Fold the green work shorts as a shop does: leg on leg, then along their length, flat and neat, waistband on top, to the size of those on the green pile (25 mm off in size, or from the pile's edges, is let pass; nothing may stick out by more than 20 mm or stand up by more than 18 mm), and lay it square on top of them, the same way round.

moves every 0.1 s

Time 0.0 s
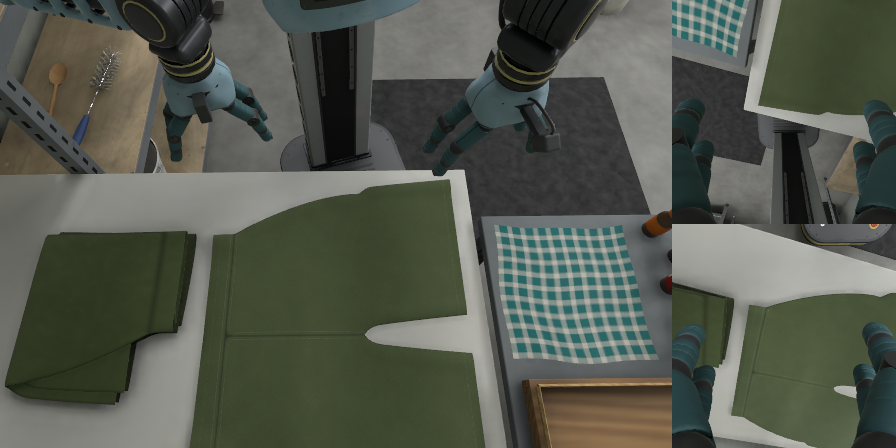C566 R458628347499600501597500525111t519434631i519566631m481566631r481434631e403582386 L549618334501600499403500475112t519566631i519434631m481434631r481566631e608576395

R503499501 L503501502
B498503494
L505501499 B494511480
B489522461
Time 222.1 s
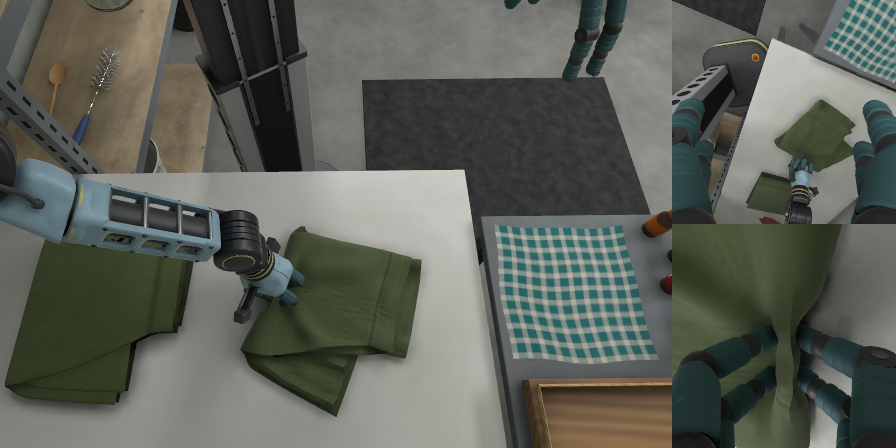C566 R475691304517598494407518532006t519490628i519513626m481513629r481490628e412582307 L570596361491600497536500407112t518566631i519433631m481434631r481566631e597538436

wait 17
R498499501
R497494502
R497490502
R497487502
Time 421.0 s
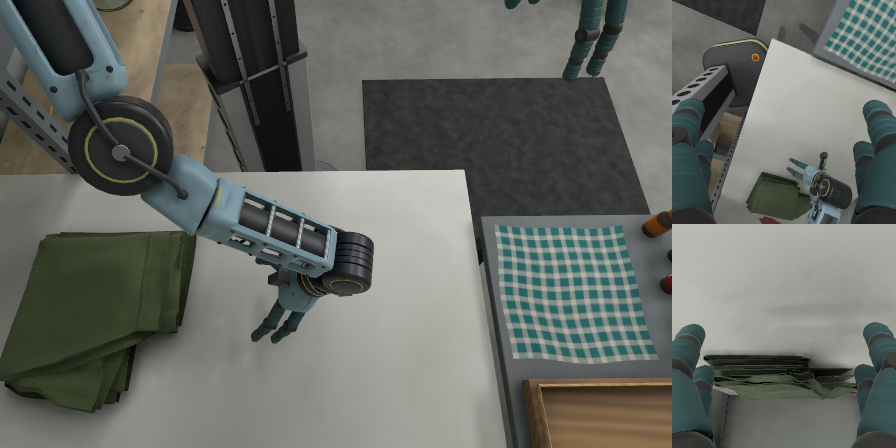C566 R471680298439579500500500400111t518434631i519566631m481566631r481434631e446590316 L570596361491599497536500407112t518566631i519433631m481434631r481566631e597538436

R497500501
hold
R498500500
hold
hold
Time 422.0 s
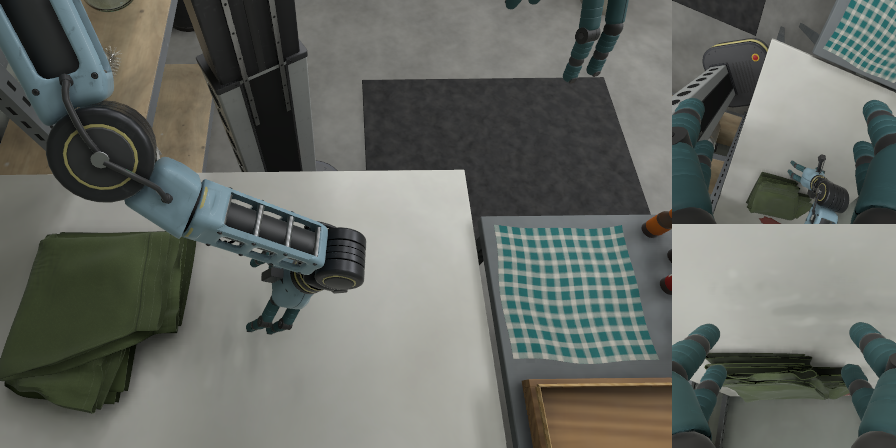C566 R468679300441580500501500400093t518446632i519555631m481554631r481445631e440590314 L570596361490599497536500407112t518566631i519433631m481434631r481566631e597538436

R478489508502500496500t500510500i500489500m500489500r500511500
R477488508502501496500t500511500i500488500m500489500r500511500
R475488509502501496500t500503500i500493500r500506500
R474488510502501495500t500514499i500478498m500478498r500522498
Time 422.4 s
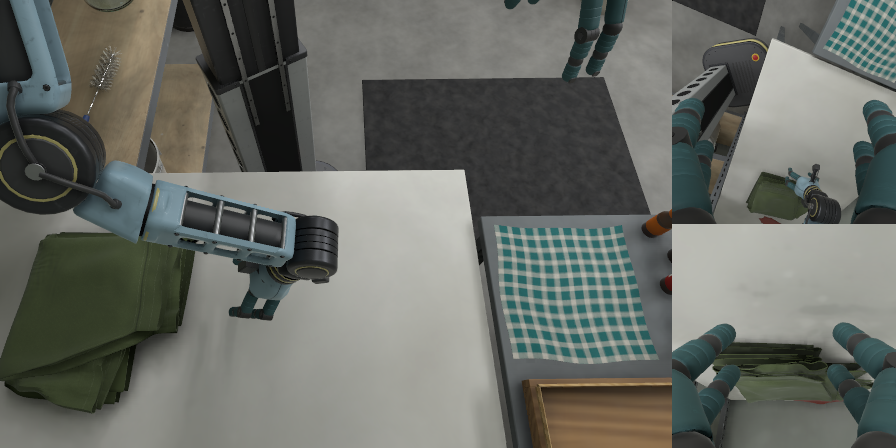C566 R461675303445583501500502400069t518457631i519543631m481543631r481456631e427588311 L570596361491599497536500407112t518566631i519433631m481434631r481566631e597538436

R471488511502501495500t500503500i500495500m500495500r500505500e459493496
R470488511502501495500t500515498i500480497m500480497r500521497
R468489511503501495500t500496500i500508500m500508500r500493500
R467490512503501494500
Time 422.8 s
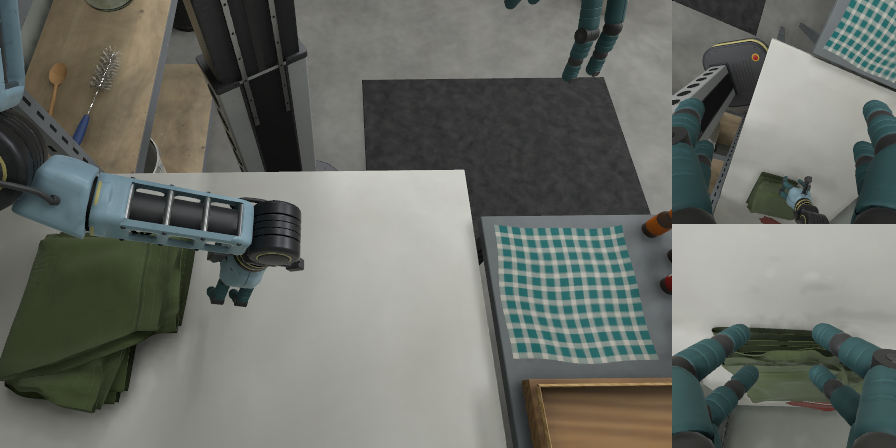C566 R452671307450587503500503400044t518468631i519528630m481528630r481471630e413585310 L570596361491599497536500407112t518566631i519433631m481434631r481566631e597538436

R466492512503501494500i500512501m500512501
R464493513502501494500
R463496513502501494500
R462497514503501494500
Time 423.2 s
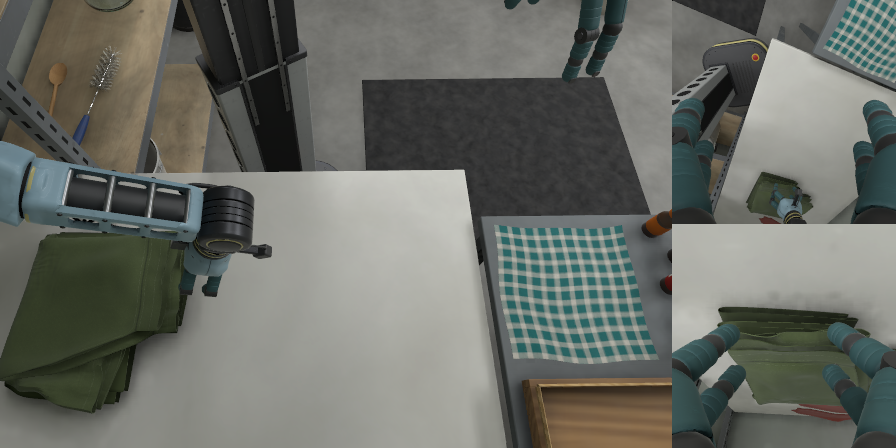C566 R441669311457590505499506400063t518460631i519540631m481540631r481460631e399579311 L570596361491599497536500407112t518566631i519433631m481434631r481566631e597538436

R461499514503501493500
R460499514503500493500
R460500513503500493500
R460500513503501493500
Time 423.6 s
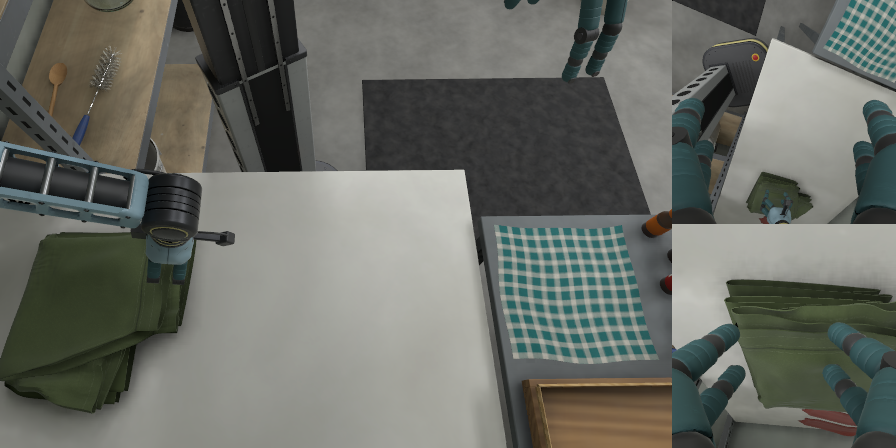C566 R428669316465593508500509400064t518460631i519540631m481540631r481460631e387571314 L569596361491599497536500407112t518566631i519433631m481434631r481566631e597538436

R460500513503501493500
R460500513503501493500
R459500514503501493500
R459500514502501493500
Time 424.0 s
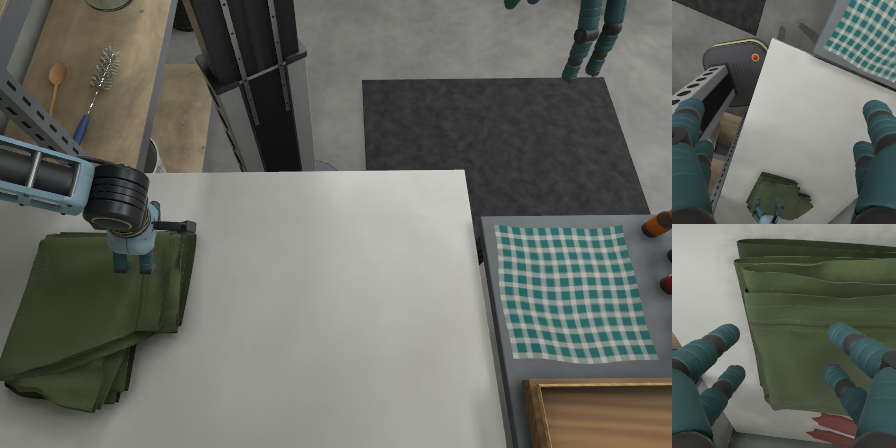C566 R415669321473596512499512401064t518460631i519540631m481540631r481460631e377561318 L569596361491600497536500407112t518566631i519433631m481434631r481566631e597538436

R460500513502501493500
R461501513502501493500
R462501513503501494500
R462501512503500494500
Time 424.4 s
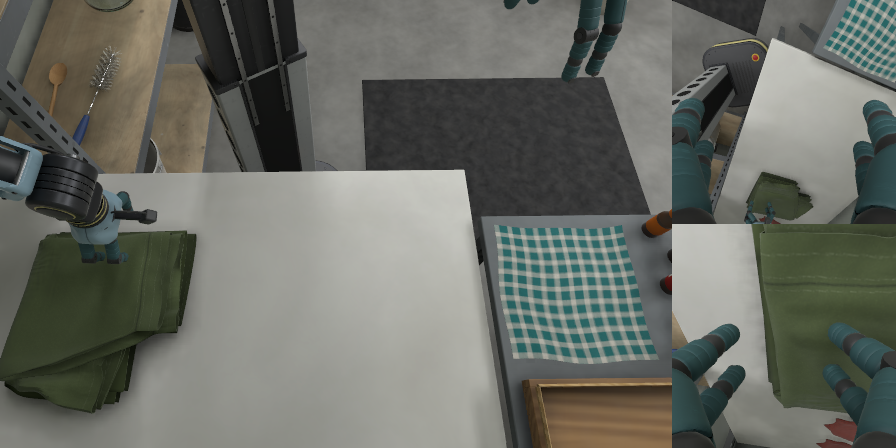C566 R402669326481597514499514401064t518460631i519540631m481540631r481460631e371552322 L569596361491600497536500407112t518566631i519433631m481434631r481566631e597538436

R463501511502500494500
R464501511502500494500
R466501511502501494500
R467502510502501495500
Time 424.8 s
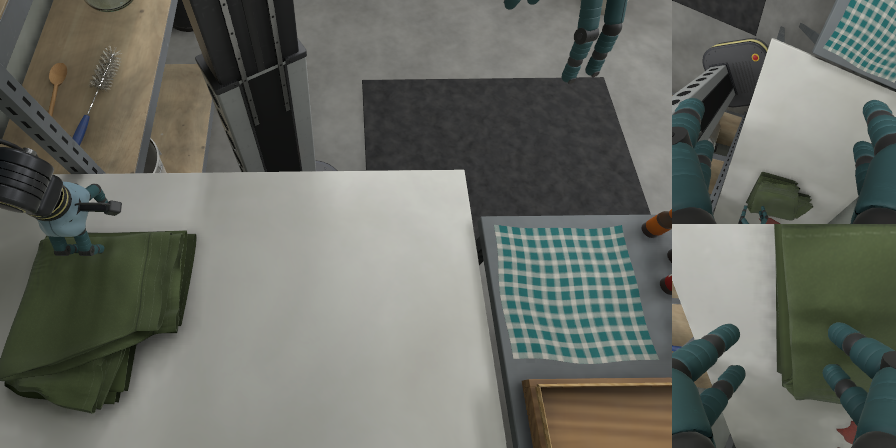C566 R391670330488598516500516401064t518460631i519540631m481540631r481460631e369545324 L569596360491600497536500407112t518566631i519433631m481434631r481566631e597538435

R469502509501501495500
R471502509501501495500
R473502509501500496500
R475502508502500496500
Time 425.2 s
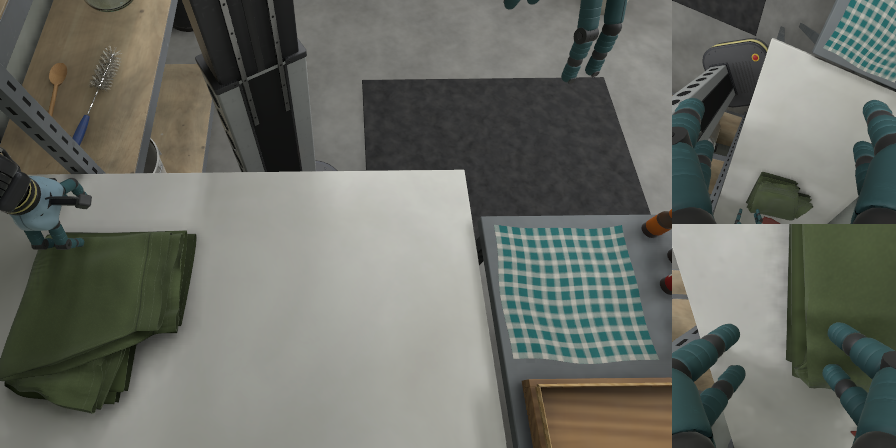C566 R381671333494598518500518402064t518460631i519540631m481540631r481460631e368542325 L569596360491600497536500407112t518566631i519433631m481434631r481566631e597538435

R477502507502500496500
R480502507
R486501505
R493500503500500499500
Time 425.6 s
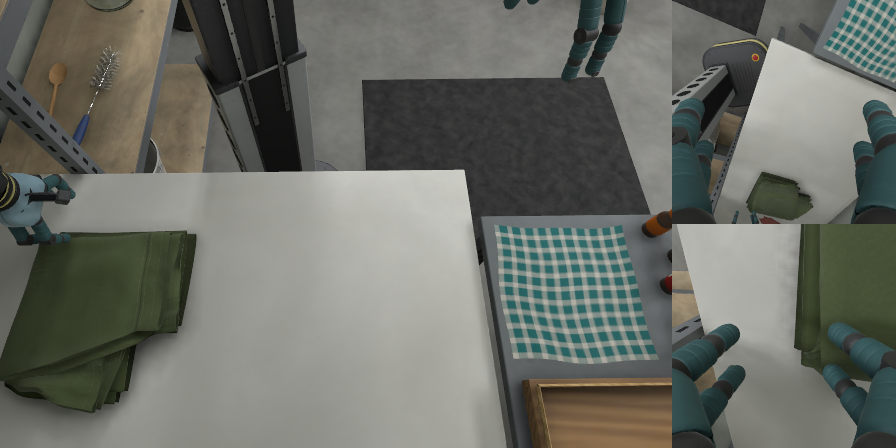C566 R374671335497598519501519402064t518460631i519540631m481540631r481460631e368541325 L569596360491600497536500407112t518566631i519433631m481434631r481566631e597538435

hold
hold
hold
hold
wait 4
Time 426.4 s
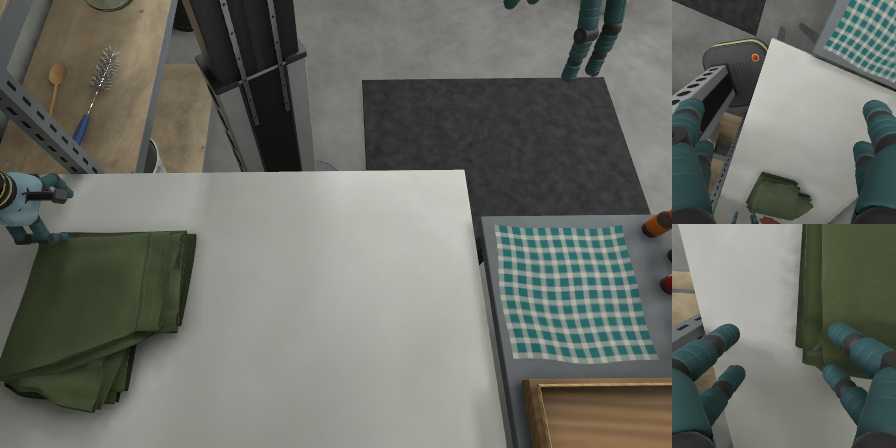C566 R374671336498598519501519402064t518460631i519540631m481540631r481460631e368541325 L569596360491600497536500407112t518566631i519433631m481434631r481566631e597538435

R497501501
R494502500
R492503500
R493504500500501500500
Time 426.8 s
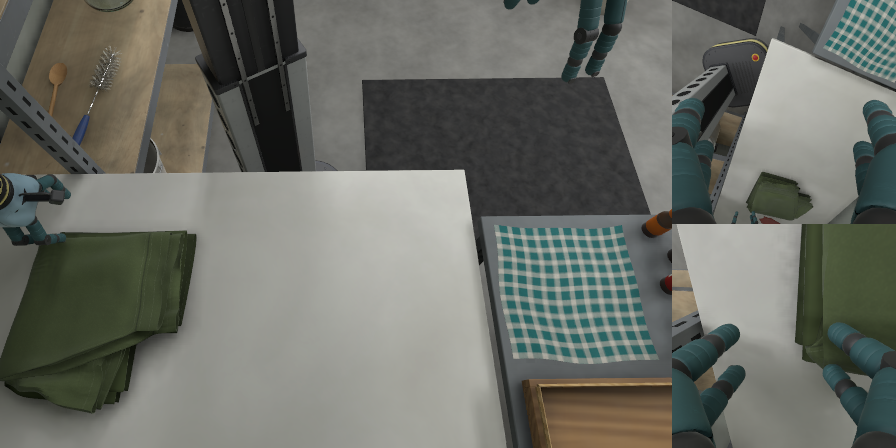C566 R372672335498598519501519402064t518460631i519540631m481540631r481460631e368542325 L569596360491600497536500407112t518566631i519433631m481434631r481566631e597538435

R495505501
R497506501
R499507502
R500507502
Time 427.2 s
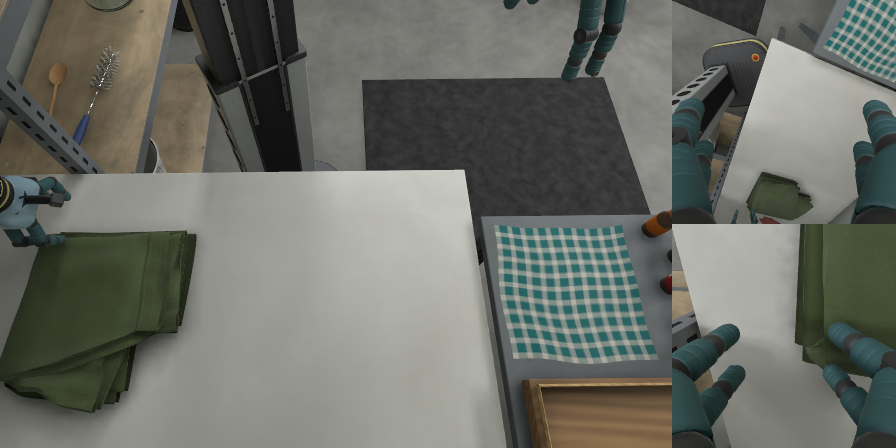C566 R371674336498598520500520402064t518460631i519540631m481540631r481460631e368544325 L569596360491600497536500407112t518566631i519433631m481434631r481566631e597538435

R500507502
R499507502
R499507501
R499506501
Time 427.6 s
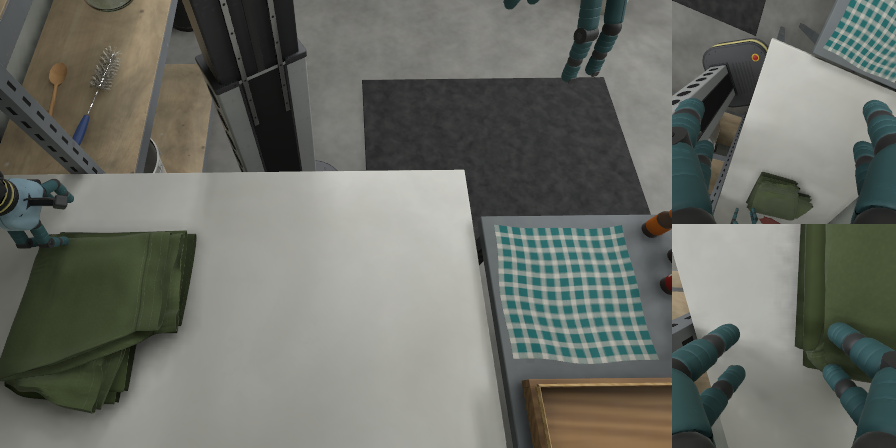C566 R371677336498598520500520402064t518460631i519540631m481540631r481460631e368546325 L569596361491600497536500407112t518566631i519433631m481434631r481566631e597538435

R500506501
R500505502
Rm500501500
hold
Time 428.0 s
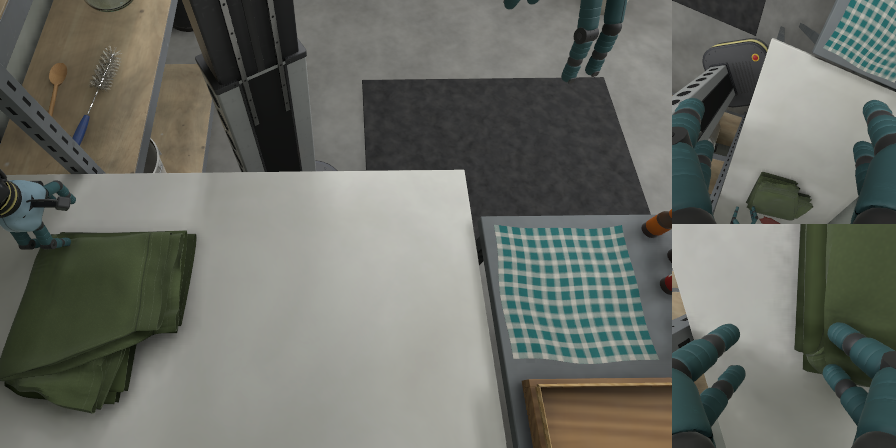C566 R371678336498598519500519402064t518460631i519540631m481540631r481460631e369548325 L569596361491600497536500407112t518566631i519433631m481434631r481566631e597538435

R500501501
hold
Ri500501500
hold
Rm500501500
R500501501
R500503502
R500504502
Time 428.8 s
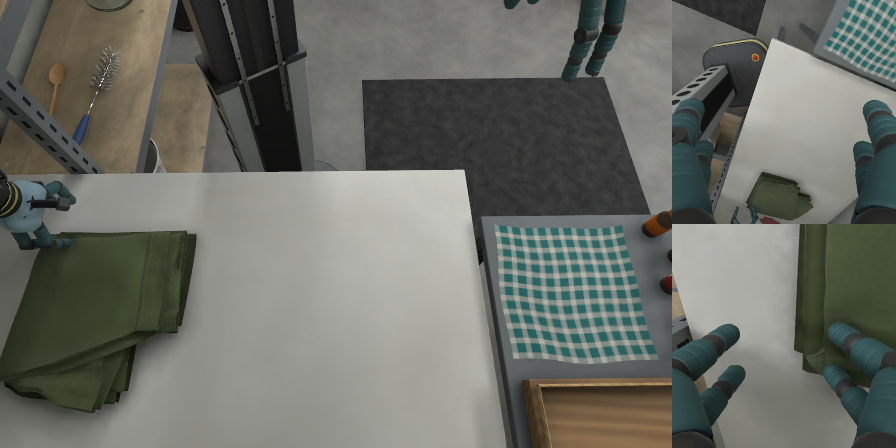C566 R371679336498598519500519402064t518460631i519540631m481540631r481460631e369548325 L569596361491600497536500407112t518566631i519433631m481434631r481566631e597538435

R500505502
R500505502
hold
R500504502
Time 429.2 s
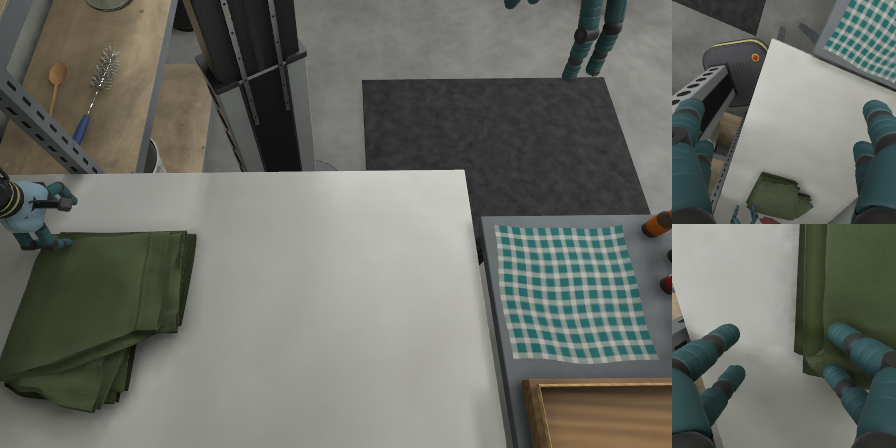C566 R371679336498598519500519402064t518460631i519540631m481540631r481460631e369549325 L570596361491600497536500407112t518566631i519433631m481434631r481566631e597538435

hold
R500504502i500502500
hold
R500504503
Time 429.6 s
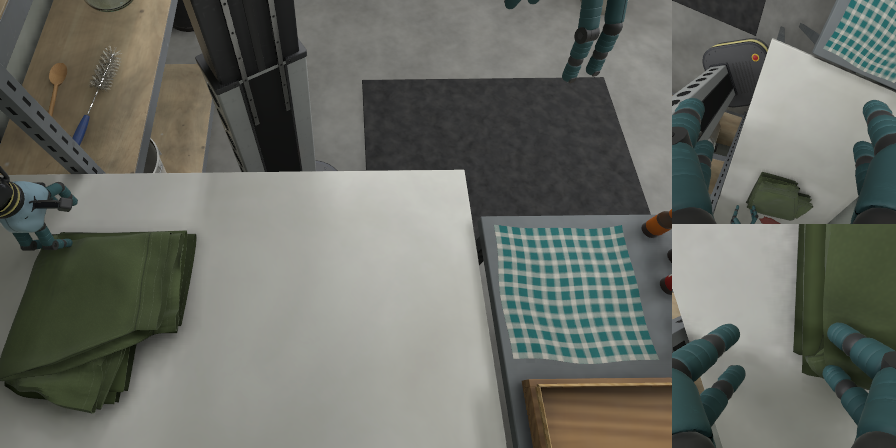C566 R371680336498598518500518402063t518460631i519540631m481540631r481460631e369549325 L570596361491599497536500407112t518566631i519433631m481434631r481566631e597538435

Rm500502501
R500505503
hold
hold
Ri500503500m500502501
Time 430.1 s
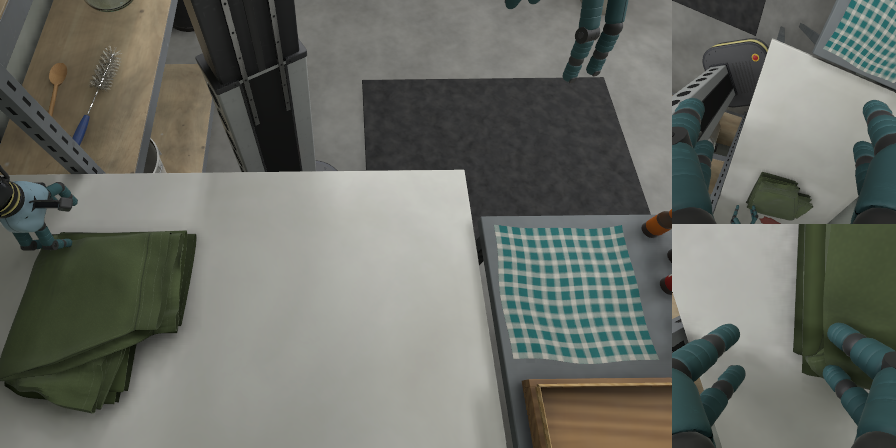C566 R371680336498598518500518402063t518460631i519540631m481540631r481460631e369550325 L570596361491599497536500407112t518566631i519433631m481434631r481566631e597538435

hold
hold
Ri500503501m500503501
hold
hold
R501505503
Ri500504501
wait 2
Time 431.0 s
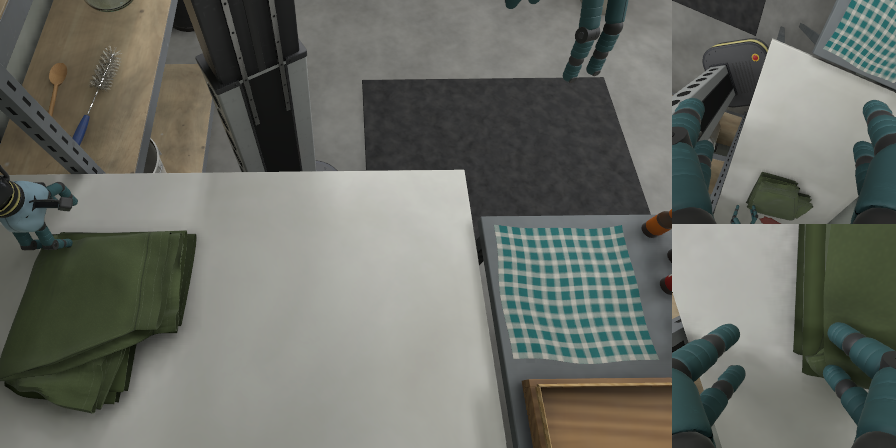C566 R371680336498598518500518402064t518460631i519540631m481540631r481460631e369550325 L570596361491599497536500407112t518566631i519433631m481434631r481566631e597538435

Ri500504500
Rm500503501
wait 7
R501500502i500504500
R501495501
R501490501m500503501
R501487500
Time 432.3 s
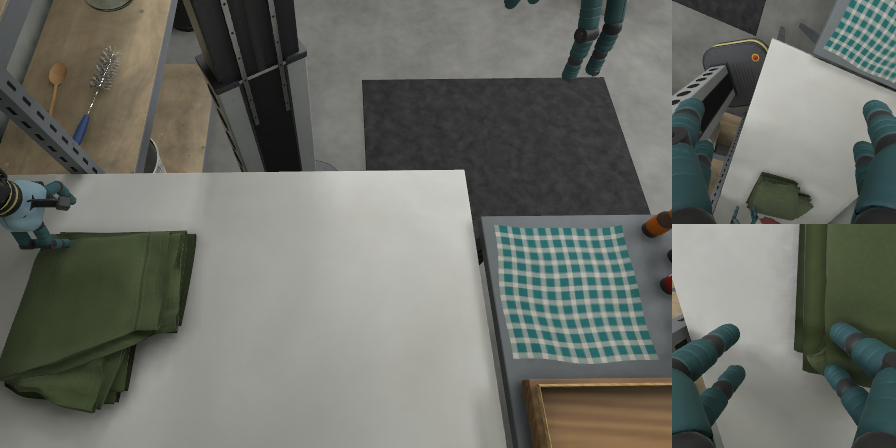C566 R371678336498598519500519402066t518460631i519542631m481542632r481460631e369548325 L569596361491600497536500407112t518566631i519433631m481434631r481566631e597538435

R501484501m500502500
R501484501i500501500
R501489501i500498500m500498499
hold
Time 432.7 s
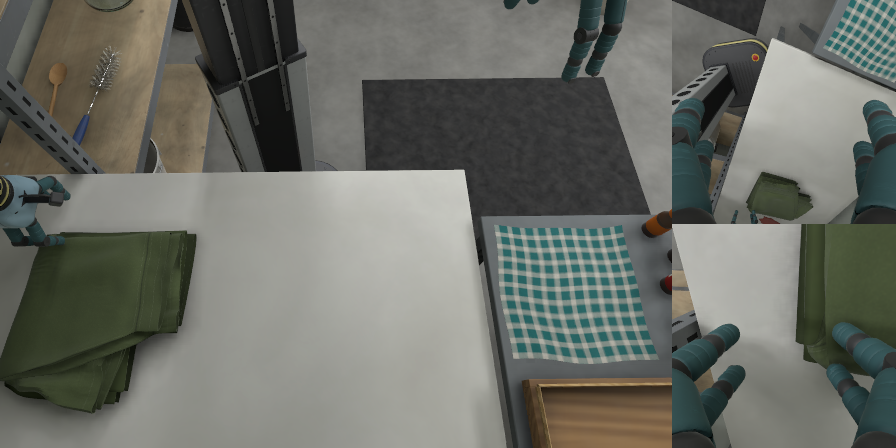C566 R371673336498598519500519402067t518460631i519543631m481543632r481460631e368543325 L569596361491600497536500407112t518566631i519433631m481434631r481566631e597538435

Ri500497500
hold
hold
R504495499t500488500i500511500m500512500r500488500
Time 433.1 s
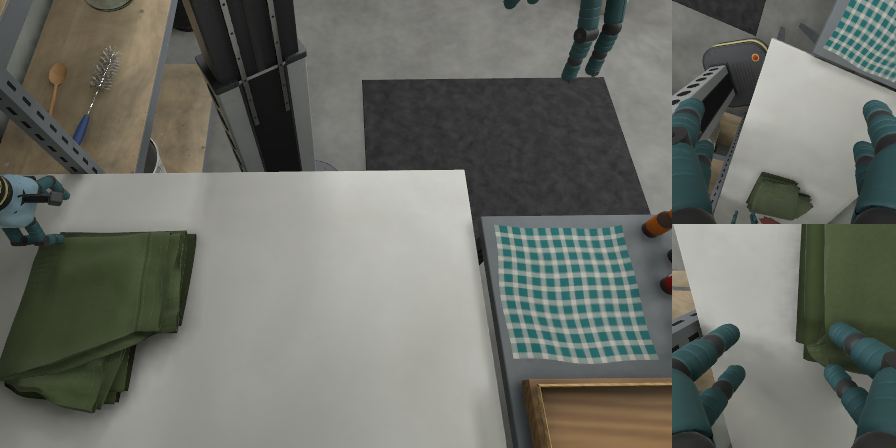C566 R371673336498598519500520402064t518460631i519541631m481541631r481460631e368543325 L569596360491600497536500407112t518566631i519433631m481434631r481566631e597538435

R510490497t500476500i500524500m500524500r500476500
R515486494499500501500t500480501i500523500m500523500r500476500
R518484493t500486499
R520483491498500500500
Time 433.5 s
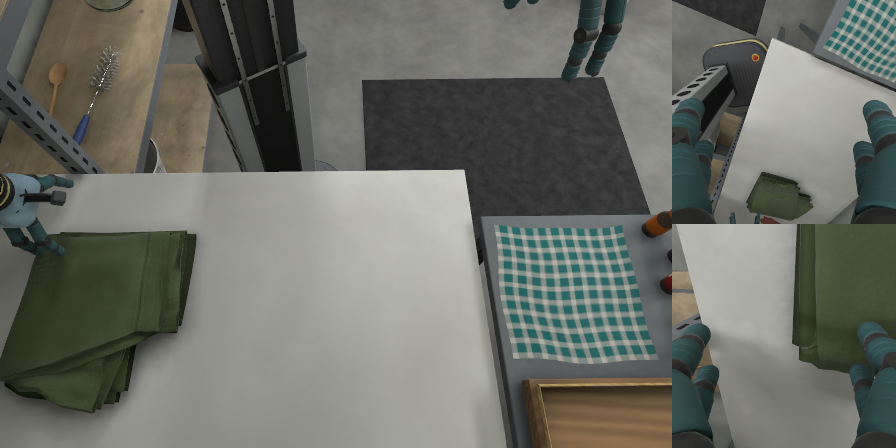C566 R375669334497598519500519402111t518436632i519564632m481564632r481436631e368539325 L569596361491600497536500407112t518566631i519433631m481434631r481566631e597538435

R522481490
R524480490498500500500
R526479489
R529479489498500500500
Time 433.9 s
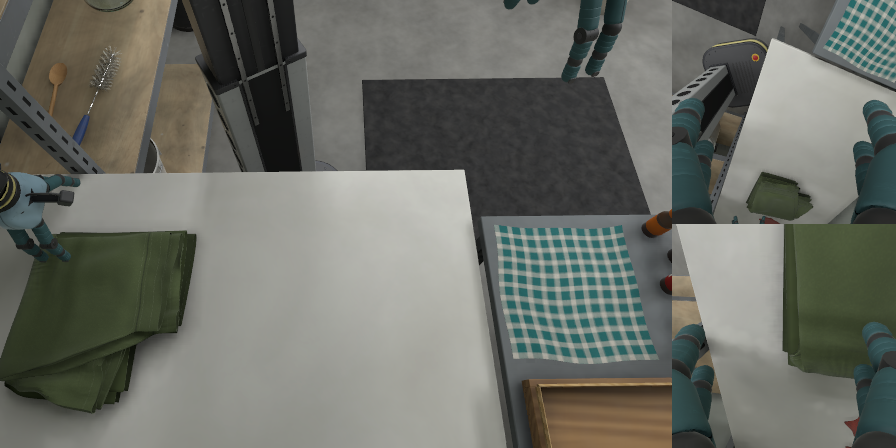C566 R382663330497598517500517401111t518434631i519566631m481566631r481433631e368534326 L569596360491600497536500407112t518566631i519433631m481434631r481566631e597538435

R530479488498500500500
R532479487498500500500
R533479486498500500500
R535480486498500500500
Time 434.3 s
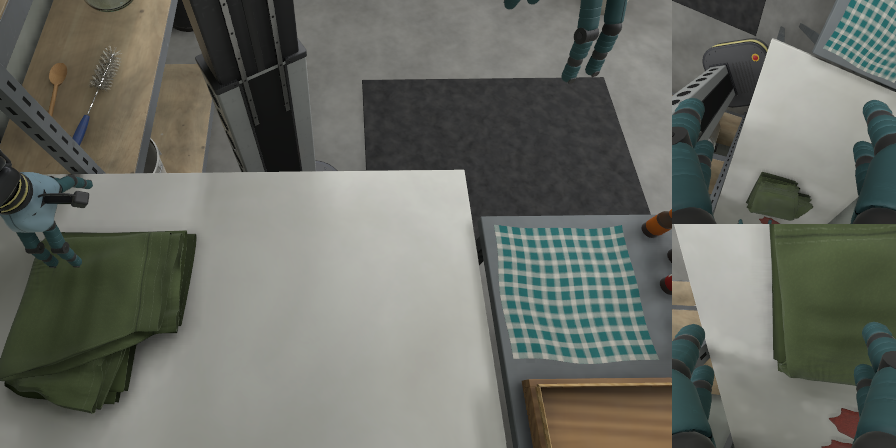C566 R393656325497599515500515401111t518434631i519566631m481566631r481433631e368531327 L569596360491600497536500407112t518566631i519433631m481434631r481566631e597538435

R536480486497499500500
R537480485497499500500
R538481484497500500500
R538481484497500500500
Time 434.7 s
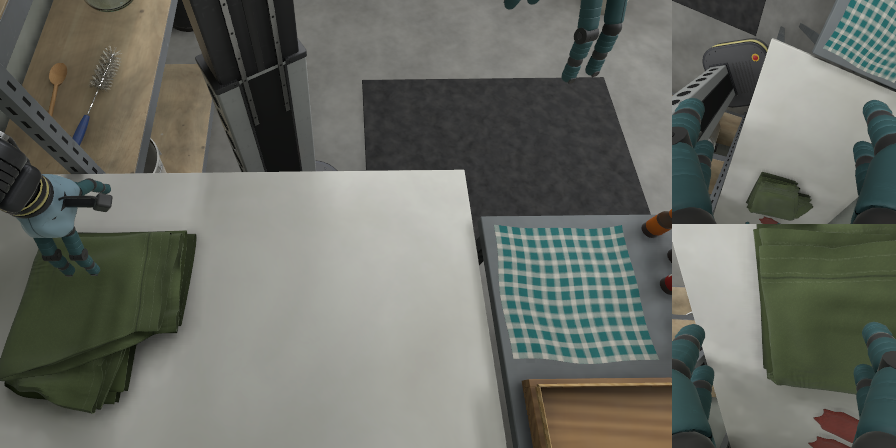C566 R405649319496599512501512401111t518434631i519566631m481566631r481433631e368531326 L569596360491600497536500407112t518566631i519433631m481434631r481566631e597538435

R539482485497500500500
R539482485497500500500
R539483485497500500500
R539484485497500500500
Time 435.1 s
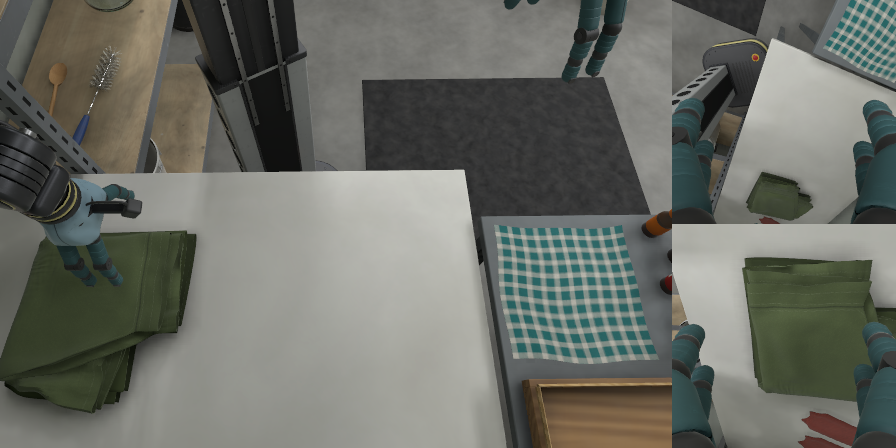C566 R418643312495600509500509400111t518434631i519566631m481566631r481433631e368535324 L569596361491600497536500407112t518566631i519433631m481434631r481566631e597538436

R538485485497500500500
R538485485497500500500
R537486486497500501500
R535488487
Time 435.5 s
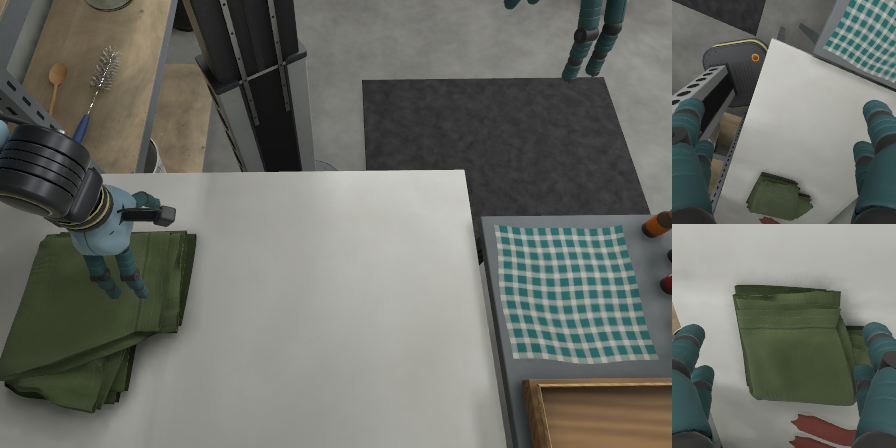C566 R431638306495600506500506400111t518434631i519566631m481566631r481433631e371543321 L569596361491600497536500407112t518566631i519433631m481434631r481566631e597538436

R534489487497500500500
R532490488
R530491489497500500500
R528492490
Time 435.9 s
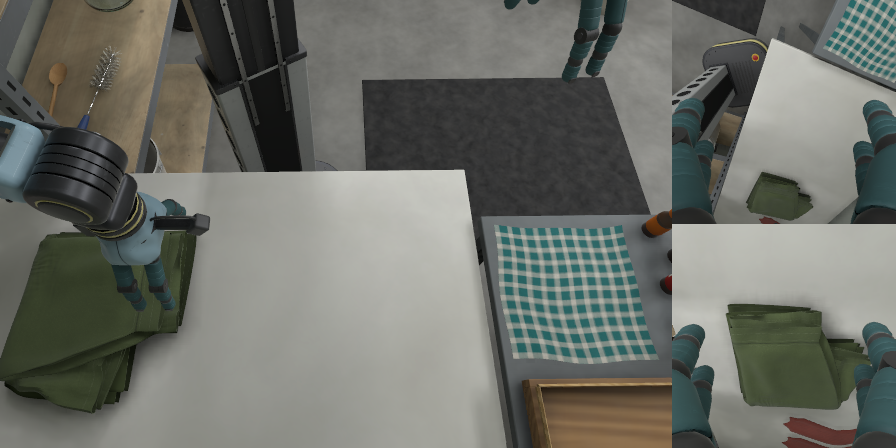C566 R442635302494600503500503400111t518434631i519566631m481566631r481433631e375552316 L569596361491600497536500407112t518566631i519433631m481434631r481566631e597538436

R526493490498500500500
R524495491498500500500e518516488
R521495493
R514497496
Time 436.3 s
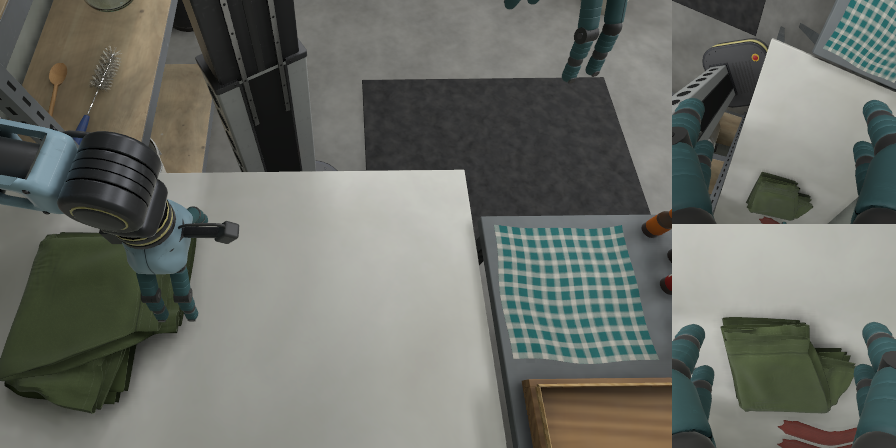C566 R450633298494600501500501400111t518434631i519566631m481566631r481433631e381558312 L569596361491600497536500407112t518566631i519433631m481434631r481566631e597538436

hold
hold
hold
hold
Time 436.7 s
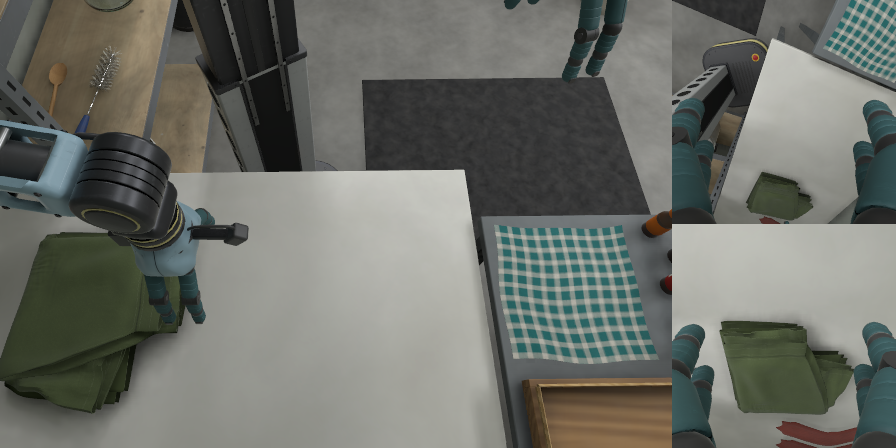C566 R452632297494600501500501400111t518434631i519566631m481566631r481433631e382559311 L569596361491600497536500407112t518566631i519433631m481434631r481566631e597538436

hold
hold
hold
hold
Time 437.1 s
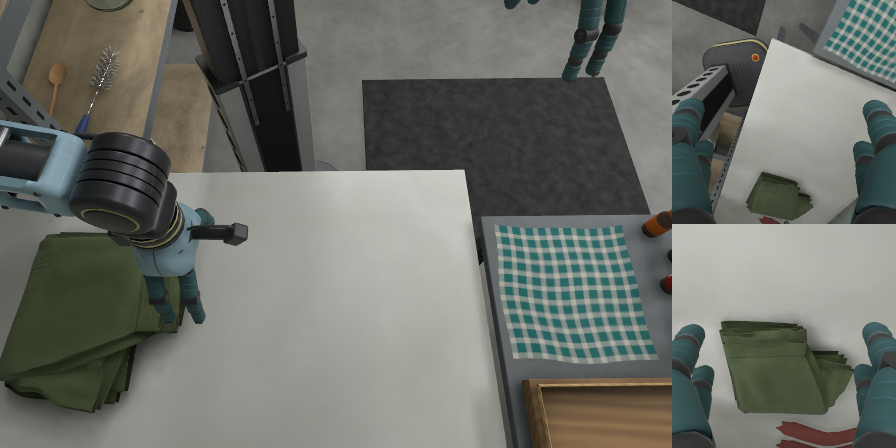C566 R452632297494600501500501400111t518434631i519566631m481566631r481433631e382559311 L570596361491600497536500407112t518566631i519433631m481434631r481566631e597538436

hold
hold
hold
hold
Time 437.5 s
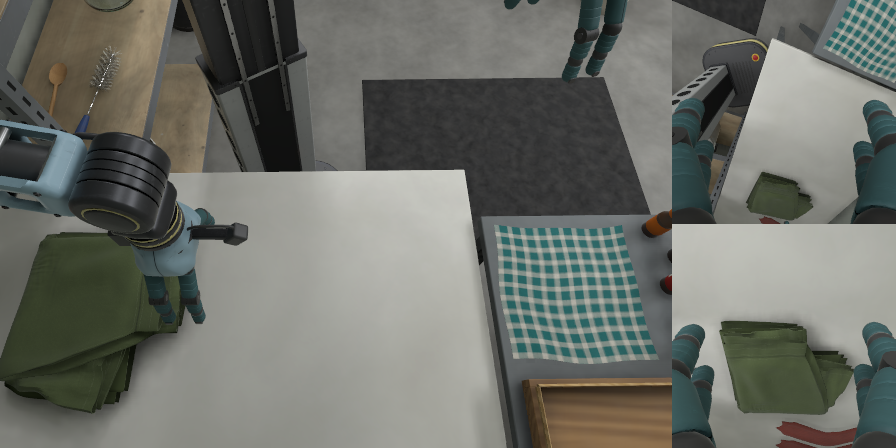C566 R452632297494600501500501400111t518434631i519566631m481566631r481433631e382559311 L569596361491600497536500407112t518566631i519433631m481434631r481566631e597538436

done
